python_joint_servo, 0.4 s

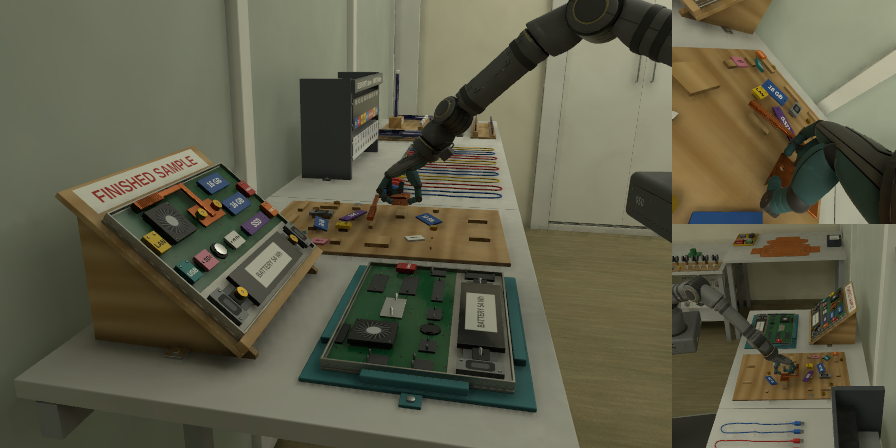R joints 44 60 13 75 28 17 -58, 560 -289 802, -1 0 -100, 99 -13 -1, 19, tips 14 16 91, 14 60 92, 5 37 56. Torso joints 557. Base. Camera 622 885 1124, 6 -95 -30, -100 -6 -1
arm.servo_j([0.776, 1.048, 0.224, 1.303, 0.494, 0.291, -1.021])
arm.gripper.move(0.019)
arm.move_thumb(0.014, 0.016, 0.091)
arm.move_index(0.014, 0.060, 0.092)
arm.move_middle(0.005, 0.037, 0.056)
torso.move(0.557)
base.move(0.000, 0.000, 0.000)

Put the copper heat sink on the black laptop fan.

arm.servo_j([0.526, 0.851, 0.124, 1.565, 0.517, 0.189, -0.808])
arm.gripper.move(0.005)
arm.move_thumb(0.014, 0.030, 0.087)
arm.move_index(0.016, 0.046, 0.086)
arm.move_middle(0.005, 0.037, 0.055)
